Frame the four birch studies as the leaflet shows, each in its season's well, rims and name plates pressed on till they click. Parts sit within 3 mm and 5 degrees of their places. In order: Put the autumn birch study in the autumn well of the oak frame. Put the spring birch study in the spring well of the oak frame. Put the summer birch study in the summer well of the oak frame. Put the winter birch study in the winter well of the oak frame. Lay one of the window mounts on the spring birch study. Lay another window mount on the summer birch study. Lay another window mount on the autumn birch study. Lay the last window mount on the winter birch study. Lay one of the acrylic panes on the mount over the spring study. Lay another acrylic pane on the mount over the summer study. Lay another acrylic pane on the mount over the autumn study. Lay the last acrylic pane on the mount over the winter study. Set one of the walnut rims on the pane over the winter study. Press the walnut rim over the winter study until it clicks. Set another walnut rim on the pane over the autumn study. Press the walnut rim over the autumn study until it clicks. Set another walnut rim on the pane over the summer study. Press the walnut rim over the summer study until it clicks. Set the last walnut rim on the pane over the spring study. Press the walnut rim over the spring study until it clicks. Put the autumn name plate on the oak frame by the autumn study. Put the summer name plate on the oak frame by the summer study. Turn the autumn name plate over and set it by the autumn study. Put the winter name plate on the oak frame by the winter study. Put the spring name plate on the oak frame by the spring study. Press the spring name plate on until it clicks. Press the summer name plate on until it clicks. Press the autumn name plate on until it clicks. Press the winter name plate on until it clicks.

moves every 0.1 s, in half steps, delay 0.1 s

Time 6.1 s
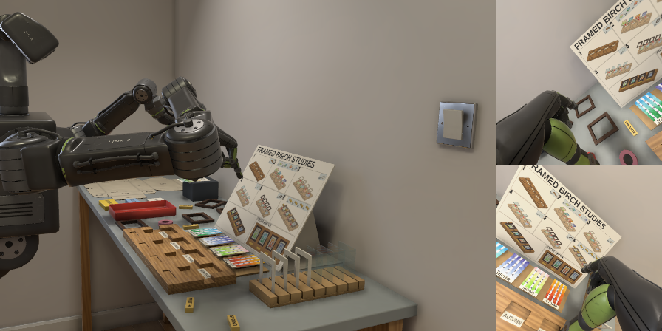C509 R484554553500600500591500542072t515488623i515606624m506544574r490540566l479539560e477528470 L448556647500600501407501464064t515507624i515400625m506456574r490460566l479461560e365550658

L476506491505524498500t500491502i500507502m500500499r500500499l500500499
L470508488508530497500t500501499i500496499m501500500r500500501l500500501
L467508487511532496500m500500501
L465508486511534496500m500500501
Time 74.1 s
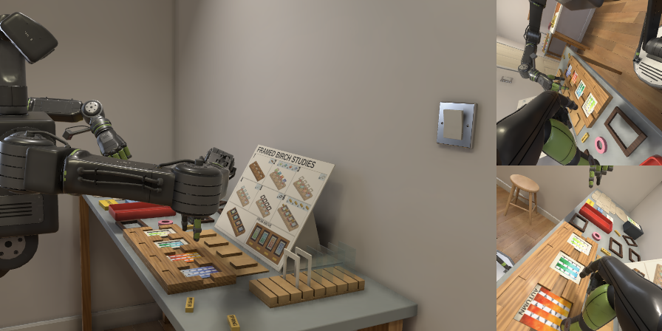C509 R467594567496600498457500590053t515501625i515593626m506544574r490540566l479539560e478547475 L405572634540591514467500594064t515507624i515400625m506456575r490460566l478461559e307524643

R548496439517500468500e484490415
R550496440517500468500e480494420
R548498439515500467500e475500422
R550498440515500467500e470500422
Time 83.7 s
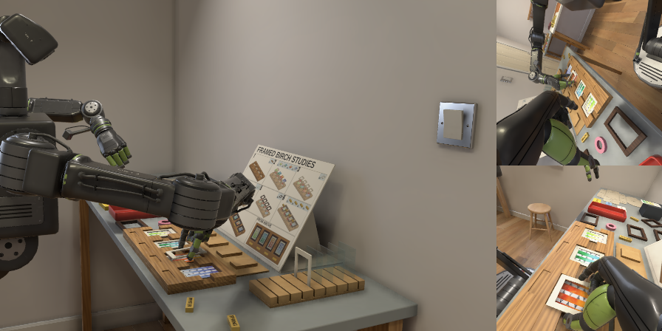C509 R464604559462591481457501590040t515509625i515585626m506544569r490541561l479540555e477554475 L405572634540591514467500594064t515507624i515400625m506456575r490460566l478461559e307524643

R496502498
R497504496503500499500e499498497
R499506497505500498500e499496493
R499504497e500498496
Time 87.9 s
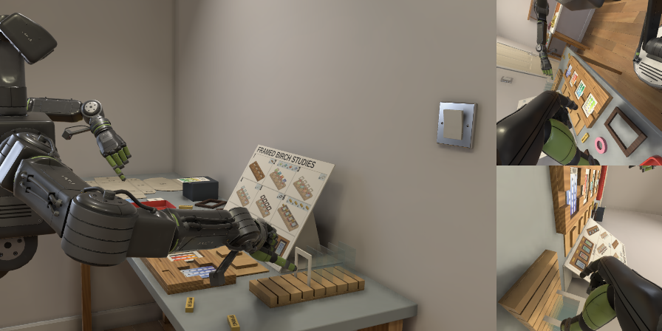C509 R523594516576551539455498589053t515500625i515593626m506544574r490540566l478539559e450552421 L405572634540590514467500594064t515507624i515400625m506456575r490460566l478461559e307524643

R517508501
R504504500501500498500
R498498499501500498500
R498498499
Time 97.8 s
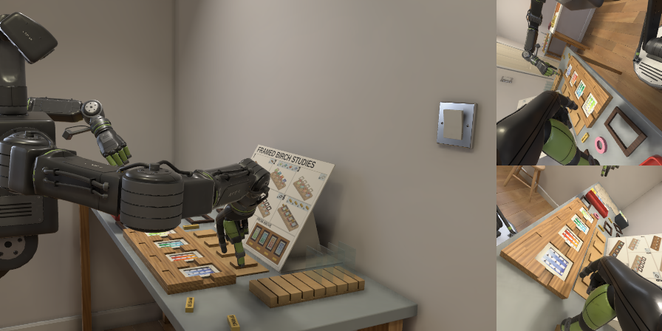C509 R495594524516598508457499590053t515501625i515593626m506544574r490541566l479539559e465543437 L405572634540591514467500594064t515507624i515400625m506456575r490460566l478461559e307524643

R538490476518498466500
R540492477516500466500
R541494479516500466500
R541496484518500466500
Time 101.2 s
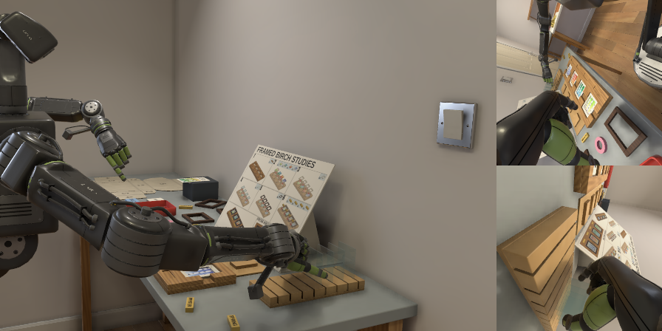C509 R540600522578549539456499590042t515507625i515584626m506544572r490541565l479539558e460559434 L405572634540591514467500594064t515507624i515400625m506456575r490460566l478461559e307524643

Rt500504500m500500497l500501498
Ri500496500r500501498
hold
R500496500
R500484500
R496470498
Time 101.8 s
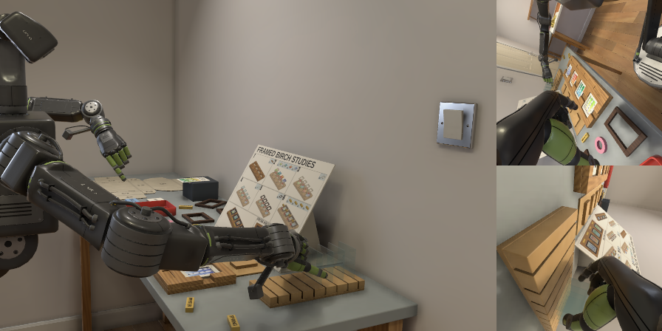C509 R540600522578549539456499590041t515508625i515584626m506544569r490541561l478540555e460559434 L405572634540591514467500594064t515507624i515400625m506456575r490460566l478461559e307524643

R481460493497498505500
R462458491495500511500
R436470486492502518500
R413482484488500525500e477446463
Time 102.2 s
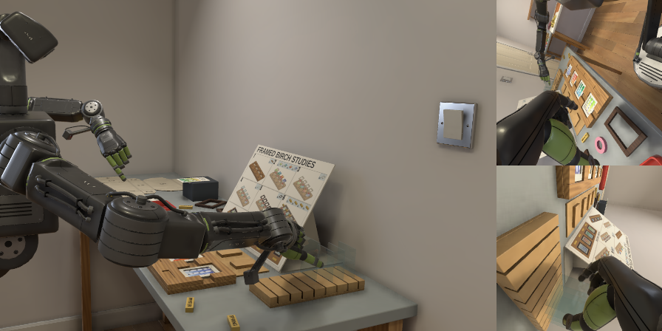C509 R536592521576552539455499589041t515508625i515584626m506544568r490541561l478540555e458553430 L405572634540591514467500594064t515507624i515400625m506456575r490460566l478461559e307524643

R404488493486500531500e480454471
R402490507484502534500
R408496532482502534500
R417496556482500534500
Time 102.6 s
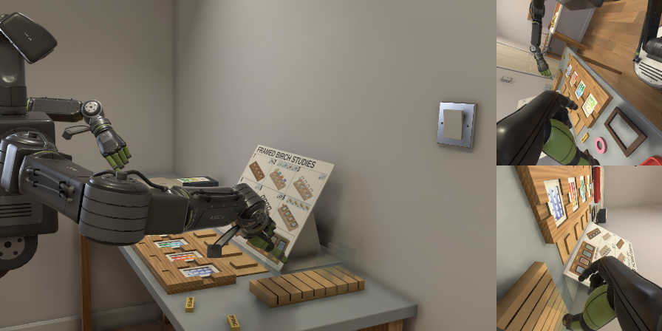C509 R515590520563571532456499590041t515508625i515584626m506544568r490541561l478540555e454544424 L405572634540591514466500594064t515507624i515400625m506456575r490460566l478461559e307524643

R428498575485500533500
R439500584486502531500
R442500588486502531500e558486580
R442500588486502531500
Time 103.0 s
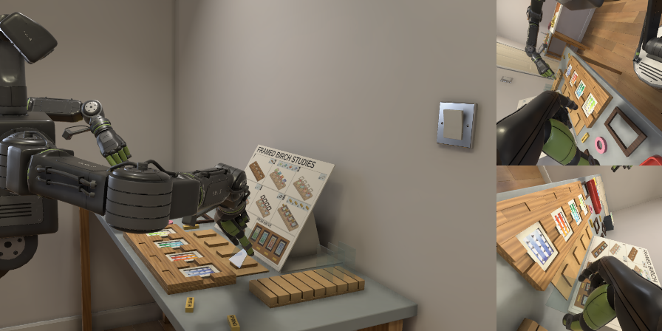C509 R498591534544587522456499590041t515508625i515584626m506544568r490541561l478540555e463542434 L405572634540591514466500594064t515507624i515400625m506456575r490460566l478461559e307524643

R440500587486500531500
R440500587487500529500
R442500586485502528500
R442502588485502528500e529494608
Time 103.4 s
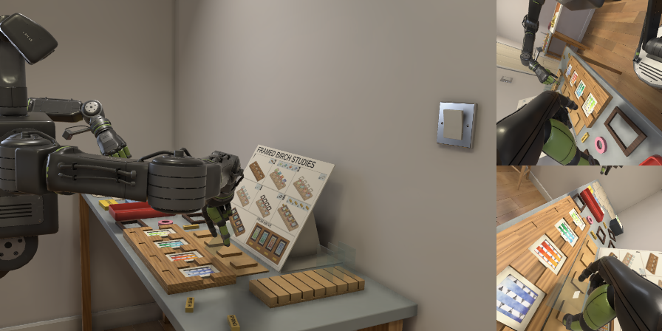C509 R484592553523597511457500590041t515508625i515584626m506544568r490541561l478540555e474540453 L405572634540591514466500594064t515507624i515400625m506456575r490460566l478461559e307524643

R440504587487500529500e520496604
R442504583487500529500e511504604
R441508585487502529500e503514607
R441510585487502527500e495518606
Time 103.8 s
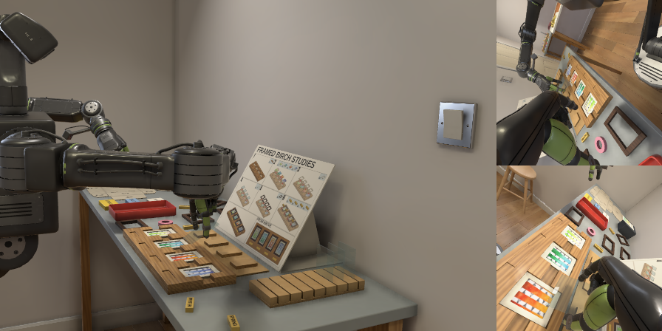C509 R471593572501600499457501590041t515508625i515584626m506544568r490541561l478540555e478540477 L405572634540591514467500594064t515507624i515400625m506456575r490460566l478461559e307524643

R441514583487500527500e487518604
R443514584487500527500
R444512582487502527500 L499496497
R444512578487502527500
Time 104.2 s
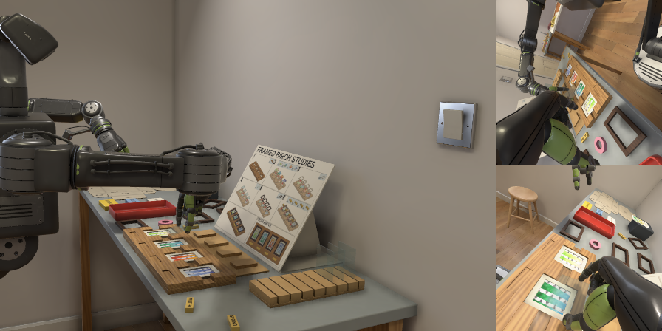C509 R457597591479597488457502590041t515508625i515584626m506544568r490541561l478540555e476544501 L405572634540591514466500594064t515507624i515400625m506456575r490460566l478461559e307525643

R451516563490500522500
R456518548493500515500
R464520530497500507500e473512538
R474518512
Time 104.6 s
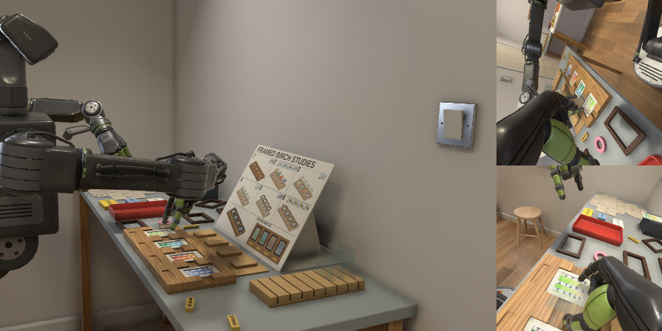C509 R445600606463591480457502590041t515508625i515584626m506544568r490541561l478540555e467551520 L405572635540591514466500594064t515507624i515400625m506456575r490460566l478461559e307524643

R488510503
hold
hold
R499498497
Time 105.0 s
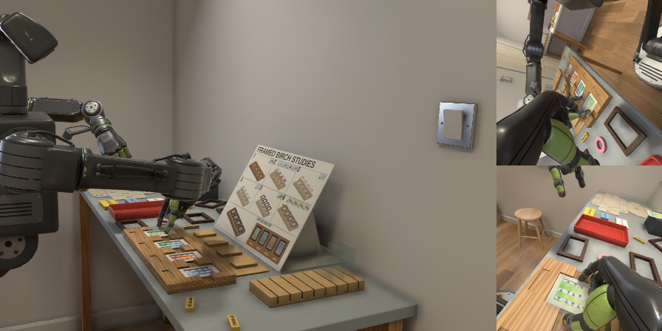C509 R442603608462590480457502590041t515508625i515584626m506544568r490541561l478540555e466552522 L405572634540591514467500594064t515507624i515400625m506456575r490460566l478461559e307524643

hold
R494502499503502499500
R488504503
R488506501501500498500
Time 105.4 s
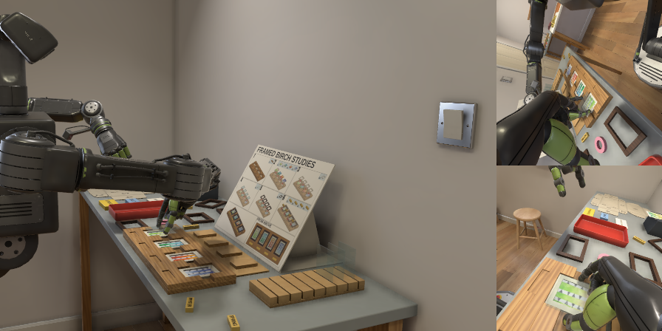C509 R441603608462591481458501591041t515508625i515584626m506544568r490541561l478540555e466552522 L405572634540591514467500594064t515507624i515400625m506456575r490460566l478461559e307524643

R491506500
R493504501
R494502499
R497502496502500501500
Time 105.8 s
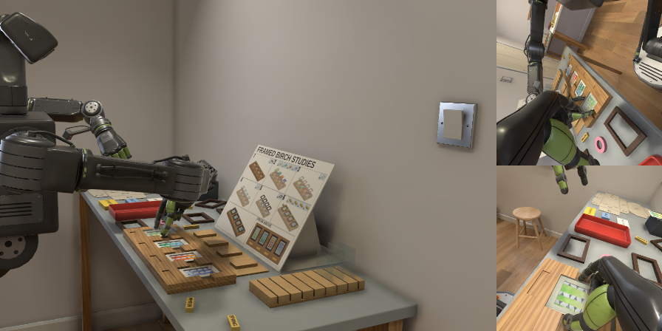C509 R439605609463591481458502591041t515508625i515584626m506544568r490541561l478540555e465553522 L405572635540591514467500594064t515507624i515400625m506456575r490460566l478461559e307524643

R500504496503500504500
R499502497
Rt500503500i500497500
Rt500501500i500499500
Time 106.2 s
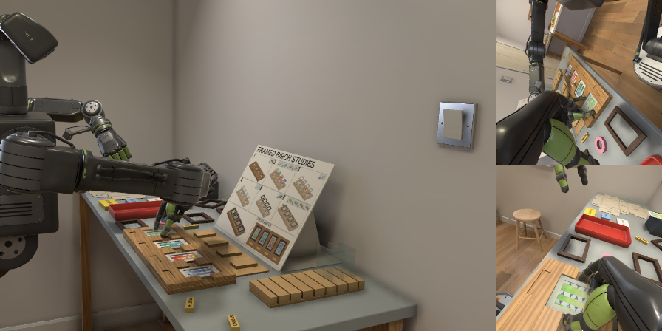C509 R439606609461590482458500591041t515508625i515584626m506544568r490541561l478540555e465555522 L405572634540591514467500594064t515507624i515400625m506456575r490460566l478461559e307524643

Rt500499500i500501500
Rt500497500i500503500
Rt500497500i500503500
Ri500503500
Ri500503500m500500503r500500502l500500502
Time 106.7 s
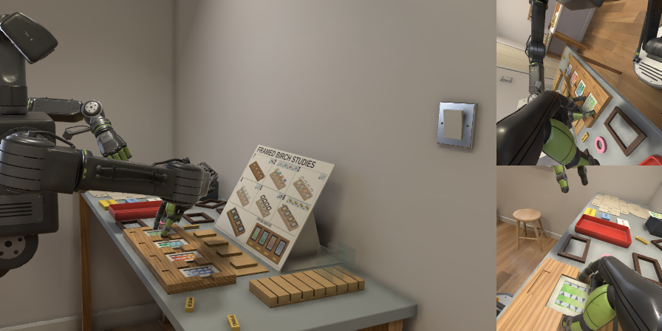C509 R439606609461590482458500591046t514505625i515587626m506544568r490541561l478540555e465555522 L405572634540591514467500594064t515507624i515400625m506456575r490460566l478461559e307524643

Rm500500504
Rm500500504r500500502
Rm500500503r500500502l500500502
Rr500500502
R499496497
R499484497r500499501l501499501
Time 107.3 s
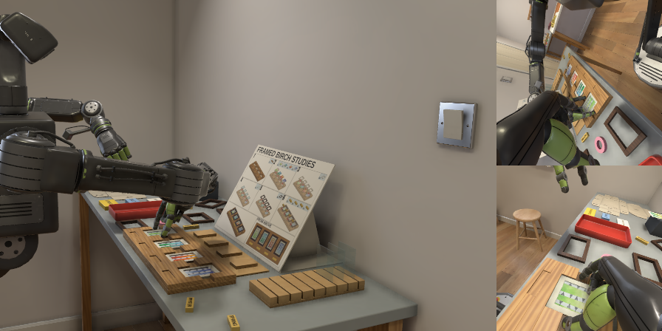C509 R439606609461591482458500591047t514504625i515589626m506543574r490541564l478540558e465554522 L405572634540591514467500594064t515507624i515400625m506456575r490460566l478461559e307524643

R503468495501500498500t500496500i500504500r500499501
R514462480503500493500
R528464460506500487500
R542474438511500481500e541464426
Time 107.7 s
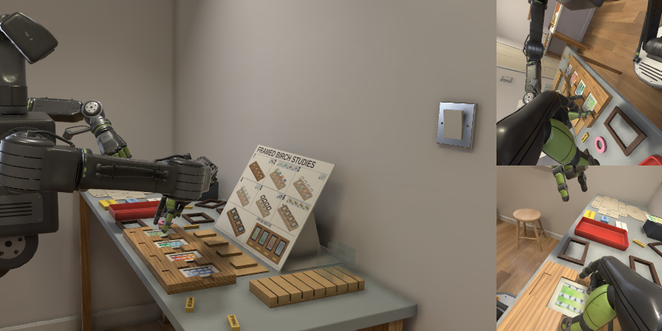C509 R440601607464592483458500591051t514502625i515592626m506543574r490540566l479539559e467551520 L405572635540591514467500594064t515507624i515400625m506456575r490460566l478461559e307524643

R553484423514500475500
R559490415513498473500
R560490413513498471500
R560490413515500472500e519474397
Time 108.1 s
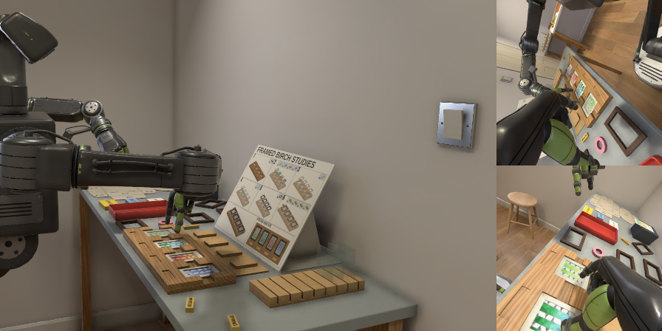C509 R452597592481598491458500591053t514501625i515593626m506543574r490540566l479539559e476545500 L405572634540591514467500594064t515507624i515400625m506456575r490460566l478461559e307524643

R560490413515500472500e512472393
R560490413513498471500
R559492411514498471500
R560488413514500471500
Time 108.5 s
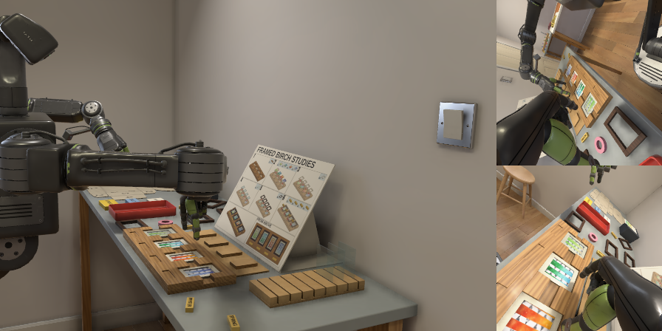C509 R466596574503600503457499590053t514501625i515593626m506543574r490540566l479539559e478540477 L405572634540591514467500594064t515507624i515400625m506456575r490460566l478461559e307525643

R561492411514500471500e480494396
R562492414513498471500e472494399
R562494414514500471500
R561494411513500471500
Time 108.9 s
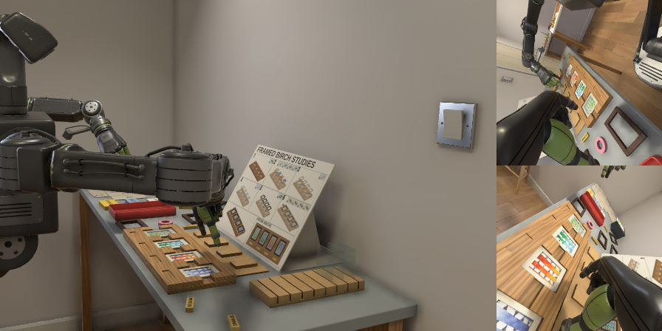C509 R481594555525596514456499590053t514501625i515593626m506543574r490540566l479539559e474539454 L405572634540590514467500594064t515507624i515400625m506456575r490460566l478461559e307524643

R560494413514500471500
R562494414515500472500
R562496414515498472500
R565494418514498469500
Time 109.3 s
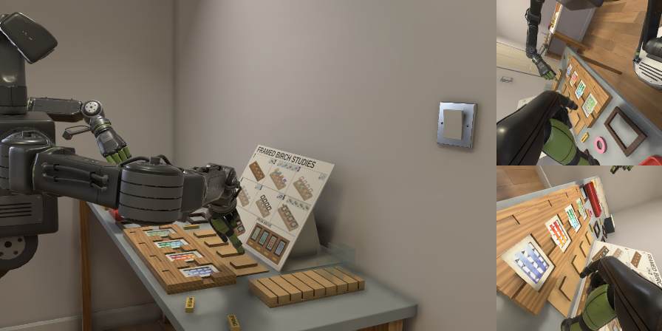C509 R495592537546586524456498590053t514501625i515593626m506543574r490540566l479539559e463541434 L405572634540591514467500594064t515507624i515400625m506456575r490460566l478461559e307524643

R571496423514500469500
R581502440515500467500
R591506461516498466500
R595510485514498469500e513520515
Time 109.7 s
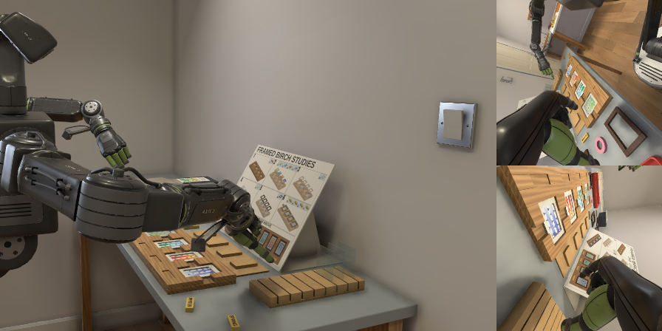C509 R511591521564569533456498590053t514501625i515593626m506543574r490540566l479539559e453544423 L405572634540590514467500594064t515507624i515400625m506456575r490460566l478461559e307524643

R594514506513500473500e527534532
R583516516509500480500e527542537
R568520514504500486500e526540539
R550516512502500490500e519528531
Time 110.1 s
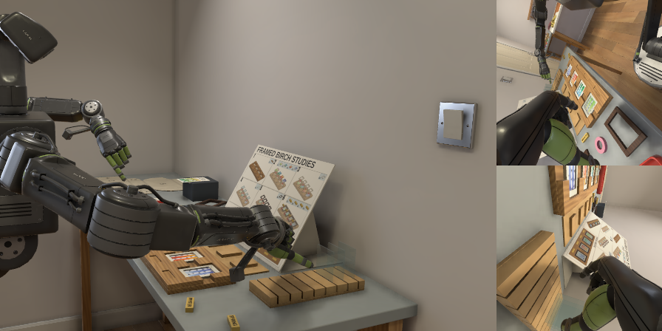C509 R532593520576552539455498589053t514501625i515593626m506543574r490540566l479539559e457551428 L405572634540590514466500594064t515507624i515400625m506456575r490460566l478461559e307524643

R533512509
R518504504
hold
hold
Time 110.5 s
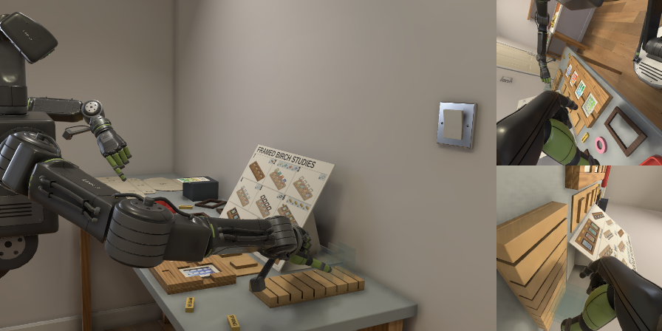C509 R541596522578549540455499589053t514501625i515593626m506543574r490540566l479539559e461556434 L405572634540591514467500594064t515507624i515400625m506456575r490460566l478461559e307524643

hold
hold
hold
R505502503
R513506506
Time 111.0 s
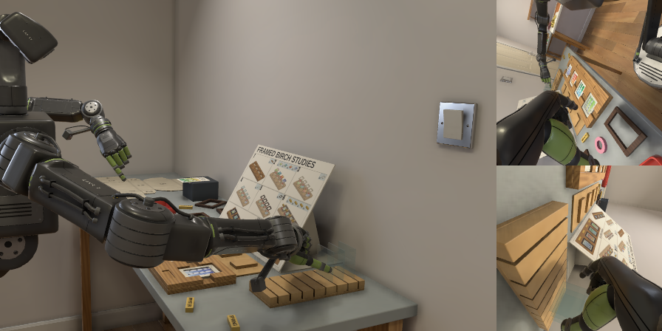C509 R541596522578549540455499589053t514501625i515593626m506543574r490540566l479539559e461556434 L405572634540591514467500594064t515507624i515400625m506456575r490460566l478461559e307524643

R518510508
R522512510
R520512509
R515508507
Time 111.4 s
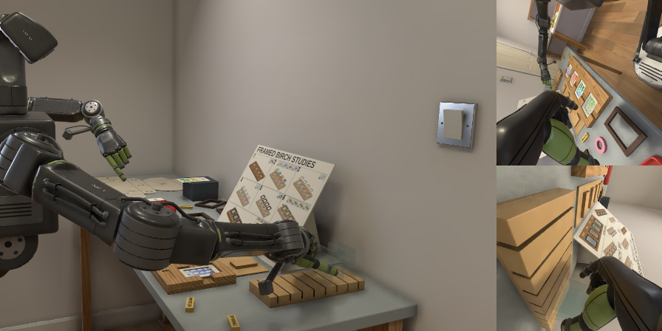C509 R545599524578549540455499589053t514501625i515593626m506543574r490540566l479539559e463558438 L405572634540591514467500594064t515507624i515400625m506456575r490460566l478461559e307524643

hold
hold
Rt500505500i500496500
R500498500t500511500i500490500
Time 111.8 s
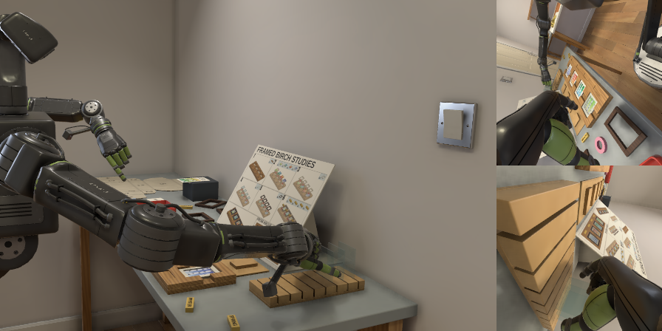C509 R546600525578549540455499589052t514501625i515593626m506543574r490540566l479539559e464559440 L405572634540591514467500594064t515507624i515400625m506456575r490460566l478461559e307524643

Ri500490500
Rt501502500i501499500
Rt501502500i501498500m500500498r500500498l500500498
Rt500503500i500497500m500500497r500500497
Rm500500497l500500497
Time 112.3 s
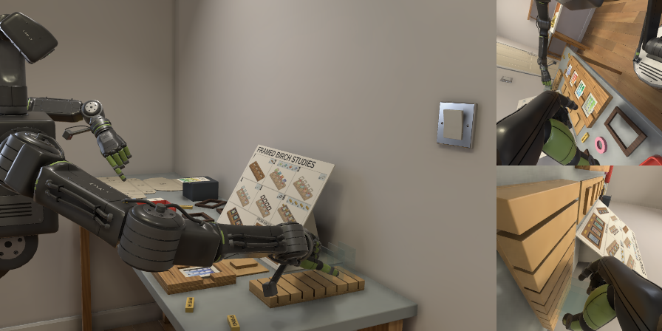C509 R547600525578549540455499589041t515508625i515586626m506544573r490540565l479539558e464560440 L405572634540591514467500594064t515507624i515400625m506456575r490460566l478461559e307524643

Ri500497500m500500497r500500497
Rt500504500m500500497r500501498l500501498
hold
Rr500501499
R498496499i500497500
R499484497
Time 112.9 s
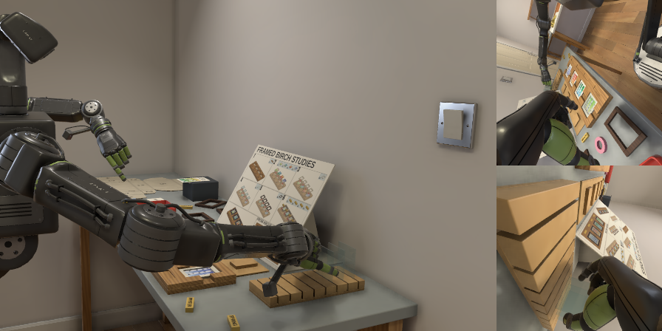C509 R547600525578549540455499589040t515509625i515585626m506544568r490541561l478540555e464560440 L405572634540591514467500594064t515507624i515400625m506456575r490460566l478461559e307524643

R497470496
R483460494497500505500
R465460490494500513500
R440470483491500520500e485446462
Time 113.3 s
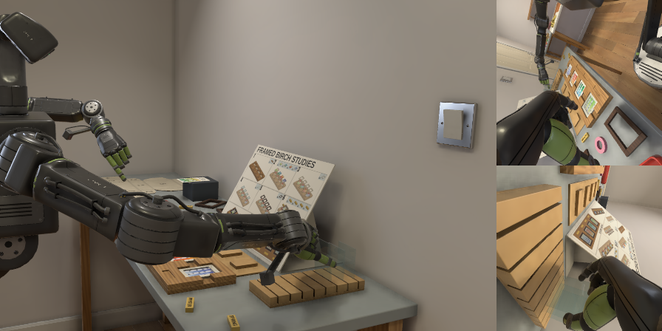C509 R544593524576552539455499589040t515509625i515585626m506544568r490541561l478540555e464556438 L405572634540591514467500594064t515507624i515400625m506456575r490460566l478461559e307524643

R417482479487502527500e478442457
R407490477485502533500
R407492481484500534500
R410494494484500534500
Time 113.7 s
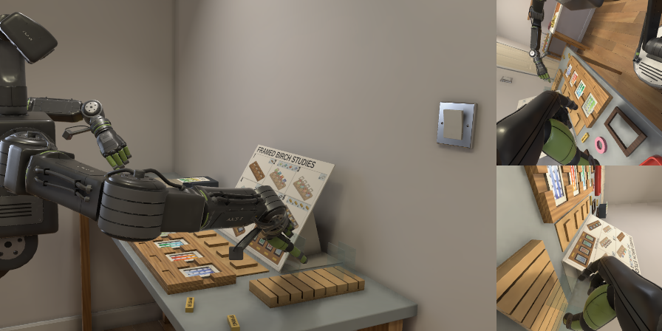C509 R526591520564570532456499590040t515509625i515585626m506544568r490541561l478540555e459545430 L405572634540591514467500594064t515507624i515400625m506456575r490460566l478461559e307524643

R414494509484500534500
R423496528484500534500
R430498547482502534500e530482531
R432500565482502534500e540482552
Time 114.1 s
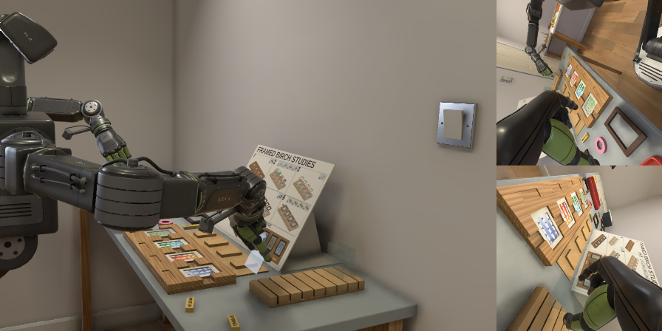C509 R507591523544587523457498590040t515509625i515585626m506544568r490541561l478540555e458541428 L405572634540590514467500594064t515507624i515400625m506456575r490460566l478461559e307524643

R436500576484500534500e546482568
R439502580484500534500e547484575
R441502580483502532500e546490585
R441502580483502532500e540490589
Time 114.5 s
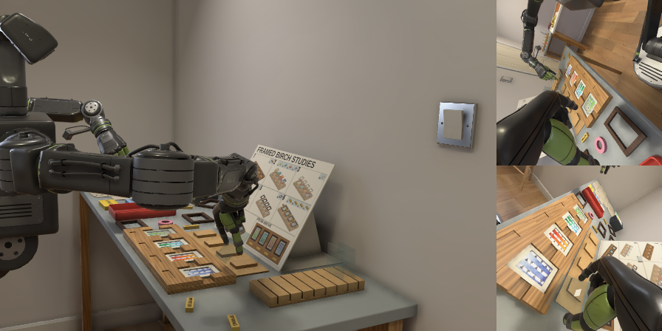C509 R492592539521597510457500590040t515509625i515585626m506544568r490541561l478540555e468537442 L405572634540591514466500594064t515507624i515400625m506456575r490460566l478461559e307524643

R441504580485500533500e534492593 Le500498500
R439508580485500533500
R438506581485500533500
R439514580485502533500
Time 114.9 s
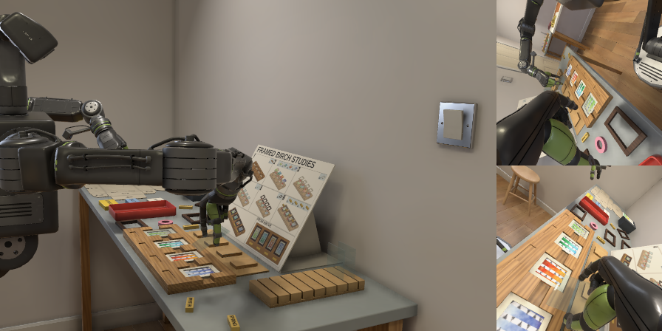C509 R478594557496600498457500590040t515509625i515585626m506544568r490541561l478540555e476535462 L405572634540591514466500594064t515507624i515400625m506456575r490460566l478461559e307524643

R440514578486502531500e510518602
R441518574486500531500e502516600
R446518570487500529500e495524597
R449520558489502524500
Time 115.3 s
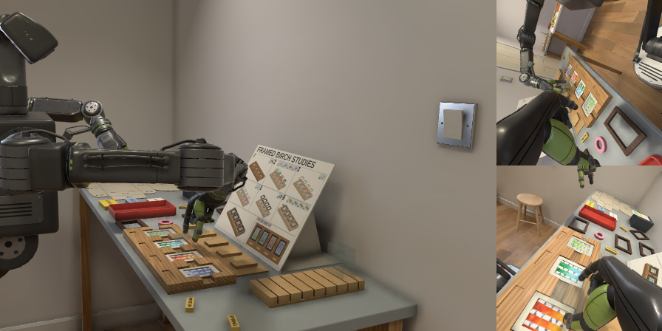C509 R464597574472595486457501590040t515509625i515585626m506544568r490541561l478540555e478539484 L405572635540591514466500594064t515507624i515400625m506456575r490460566l478461559e307524643

R455518545492502516500
R466522526496500509500
R474518512
R486510502
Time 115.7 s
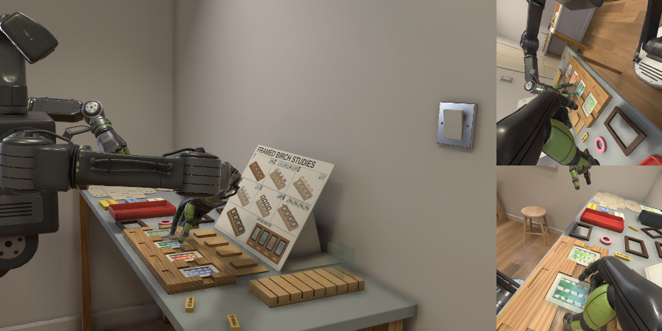C509 R455602583461590481458501591040t515509625i515585626m506544568r490541561l478540555e476545498 L405572635540591514466500594064t515507624i515400625m506456575r490460566l478461559e307524643

hold
hold
R494504499501500498500
R489510499499500497500
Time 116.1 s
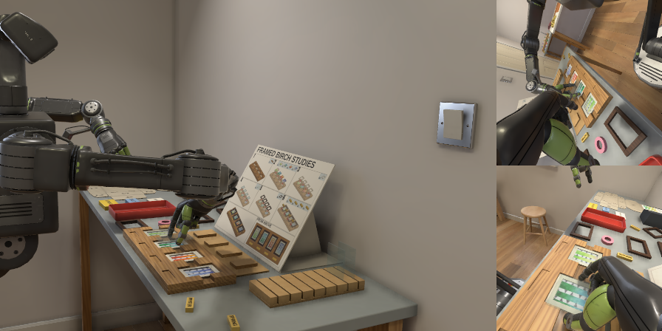C509 R454603583462590481458501591040t515509625i515585626m506544568r490541561l478540555e476546498 L405572634540591514467500594064t515507624i515400625m506456575r490460566l478461559e307524643

R489510499
R493504501
R493502501
R496502500
